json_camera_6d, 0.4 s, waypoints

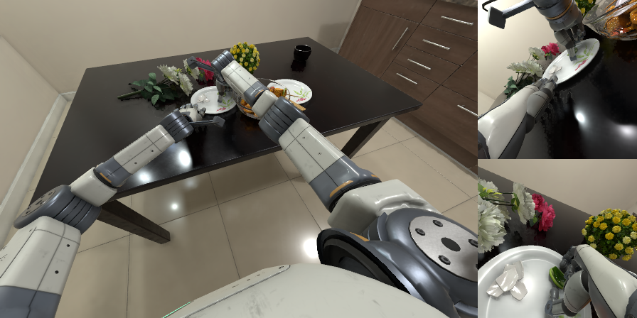R -73 -269 678, -16 47 87, 14 -86 49, 26, tips 16 19 106, 16 76 107, 6 44 74, -10 40 66, -21 39 60. L -160 -106 599, -4 35 93, 17 92 -34, 30, tips 55 -104 74, 27 -144 97, 4 -153 101, -17 -145 97, -40 -122 85. Camera 1145, 0 -59 -81
{"right": {"position": [-0.073, -0.269, 0.678], "rotation": [-0.977, -0.202, -0.073, 0.141, -0.858, 0.493], "gripper": 0.026, "thumb": [0.016, 0.019, 0.106], "index": [0.016, 0.076, 0.107], "middle": [0.006, 0.044, 0.074], "ring": [-0.010, 0.040, 0.066], "little": [-0.021, 0.039, 0.060]}, "left": {"position": [-0.160, -0.106, 0.599], "rotation": [0.984, -0.147, 0.102, 0.173, 0.924, -0.340], "gripper": 0.030, "thumb": [0.055, -0.104, 0.074], "index": [0.027, -0.144, 0.097], "middle": [0.004, -0.153, 0.101], "ring": [-0.017, -0.145, 0.097], "little": [-0.040, -0.122, 0.085]}}

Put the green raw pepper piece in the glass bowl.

{"right": {"position": [-0.072, -0.266, 0.680], "rotation": [-0.977, -0.204, -0.071, 0.142, -0.854, 0.501], "gripper": 0.022, "thumb": [0.017, 0.023, 0.106], "index": [0.016, 0.071, 0.107], "middle": [0.006, 0.044, 0.074], "ring": [-0.010, 0.040, 0.065], "little": [-0.021, 0.039, 0.060]}, "left": {"position": [-0.160, -0.105, 0.600], "rotation": [0.984, -0.147, 0.103, 0.174, 0.921, -0.348], "gripper": 0.028, "thumb": [0.056, -0.104, 0.075], "index": [0.026, -0.140, 0.100], "middle": [0.004, -0.154, 0.101], "ring": [-0.017, -0.145, 0.098], "little": [-0.040, -0.122, 0.085]}}
